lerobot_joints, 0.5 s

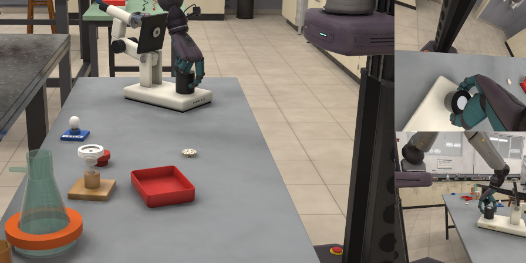R joints 65 71 48 87 -43 65 -132, 437 -243 82, 18 -22 -96, -58 77 -28, 52, tips 14 13 124, 23 79 125, 5 79 125, -10 42 56, -22 42 51. Torso joints 775. Camera 786 1499 529, -20 -92 -33, -98 21 1
{"j1.pos": 64.9, "j2.pos": 70.5, "j3.pos": 48.3, "j4.pos": 87.0, "j5.pos": -43.1, "j6.pos": 64.6, "j7.pos": -132.3, "grip.pos": 54, "thumb_x.pos": 14.5, "thumb_y.pos": 12.7, "thumb_z.pos": 124.1, "index_x.pos": 23.4, "index_y.pos": 79.3, "index_z.pos": 125.1, "middle_x.pos": 5.4, "middle_y.pos": 79.3, "middle_z.pos": 125.2, "ring_x.pos": -10.4, "ring_y.pos": 42.2, "ring_z.pos": 56.0, "little_x.pos": -22.0, "little_y.pos": 41.6, "little_z.pos": 50.9, "t1.pos": 774.9}

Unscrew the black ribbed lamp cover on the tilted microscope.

{"j1.pos": 65.6, "j2.pos": 69.1, "j3.pos": 47.1, "j4.pos": 88.4, "j5.pos": -40.8, "j6.pos": 59.8, "j7.pos": -123.2, "grip.pos": 68, "thumb_x.pos": 14.6, "thumb_y.pos": 4.6, "thumb_z.pos": 124.1, "index_x.pos": 23.6, "index_y.pos": 87.6, "index_z.pos": 125.2, "middle_x.pos": 5.8, "middle_y.pos": 87.6, "middle_z.pos": 125.4, "ring_x.pos": -10.2, "ring_y.pos": 41.3, "ring_z.pos": 57.1, "little_x.pos": -21.5, "little_y.pos": 41.6, "little_z.pos": 51.2, "t1.pos": 774.9}
